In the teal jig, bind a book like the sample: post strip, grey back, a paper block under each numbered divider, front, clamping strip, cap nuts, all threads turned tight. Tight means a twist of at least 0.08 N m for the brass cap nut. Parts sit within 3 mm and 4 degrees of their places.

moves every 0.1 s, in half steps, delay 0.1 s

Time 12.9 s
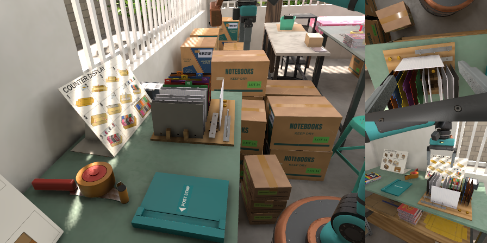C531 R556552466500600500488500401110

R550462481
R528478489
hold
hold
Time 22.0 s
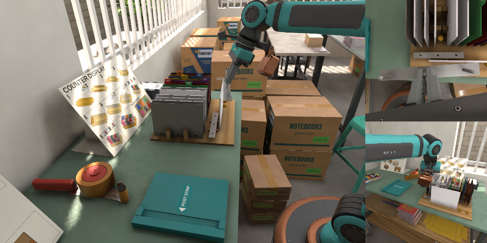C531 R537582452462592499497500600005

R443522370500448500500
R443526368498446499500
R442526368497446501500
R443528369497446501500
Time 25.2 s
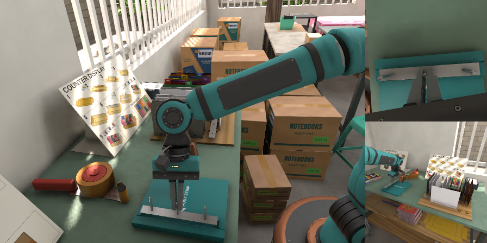C531 R490623351496592461401500510005

R504502504
R504506506
R504508506
R504508504
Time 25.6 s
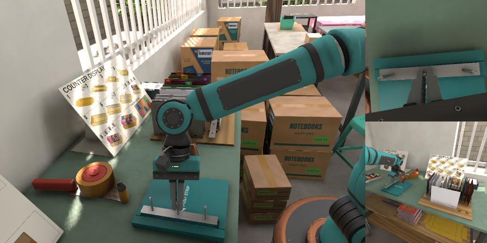C531 R491624351496592461401500510005

R504508502
R502508500
R502510500
R502512500
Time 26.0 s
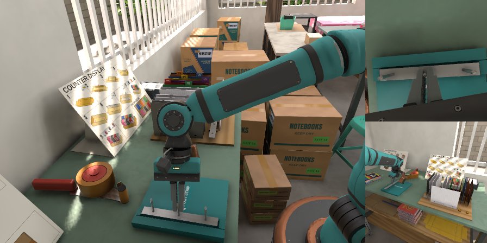C531 R491626352496592461401500511005

R502514500
R502512500
R502510500
hold
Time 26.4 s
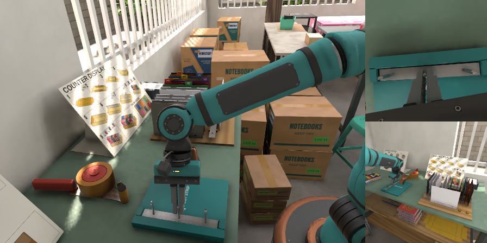C531 R491628352496592461401500510005

hold
hold
hold
R502498500500500500515
hold
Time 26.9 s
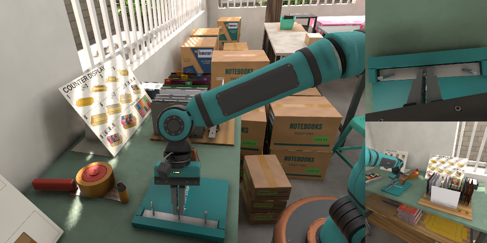C531 R491629352496592461401500510005

hold
hold
R502492502
R502480508
R502460514500498502500
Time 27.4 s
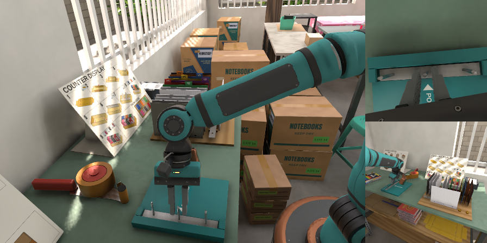C531 R491629352496592461401500510020

R504440520
R504422530502492502493
R503412542502488502500
R503408558506478504500
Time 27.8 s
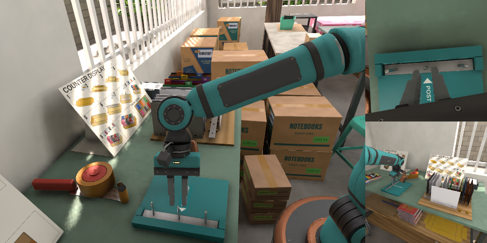C531 R491621354496592461400499509019

R503408576508470506500
R502412590509460509500
R503416603509456509500
R502420608511452508500
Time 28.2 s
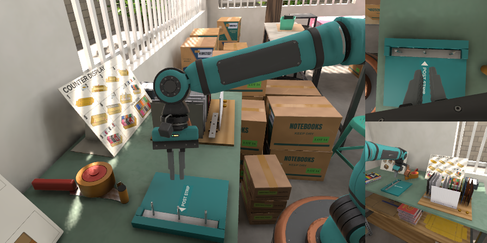C531 R491608365499593464400497495013

R503422611512452509500
R502422611512450510500
R503424613512452508500
R502430614511452509500
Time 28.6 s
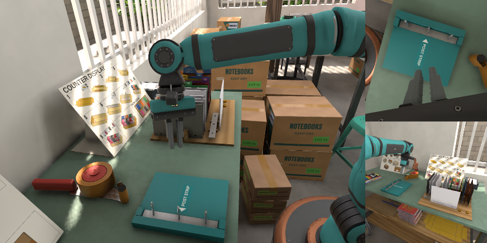C531 R491596382502595470405493469013

R502438613513452509500
R503454612513450510500
R501472611512450510500
R502492611513450510500
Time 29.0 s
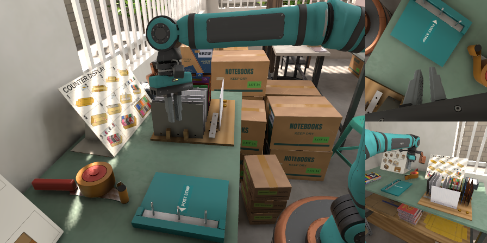C531 R491586399505597477417491445013

R501510612512452510500
R500520612513452510500
R500524610512452511500
R501528612513450510500
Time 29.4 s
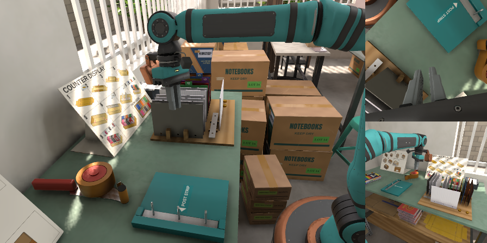C531 R491586417504599484435491425013

R501528612513450508500
R500528610512452509500
R499526605512454510500
R500522592510460508500
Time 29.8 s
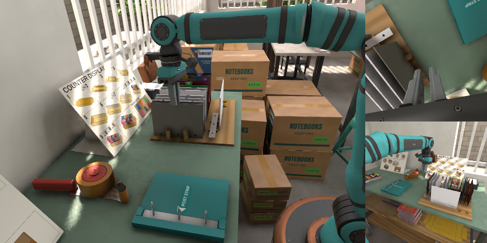C531 R491591434503600491457493410013

R500518577509466507500
R500514557508474506500
R501508533
hold
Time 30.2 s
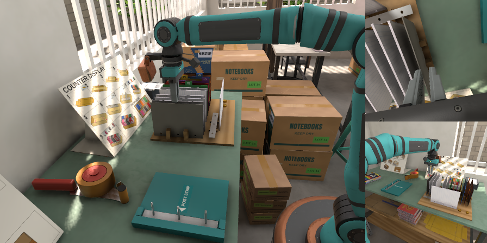C531 R490594448500600496476496403013

R503498503
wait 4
R503496497
R503496495
hold
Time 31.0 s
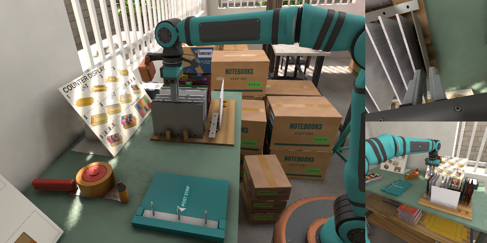C531 R490595450499600497479497402013

hold
hold
hold
R502510498
R502524498
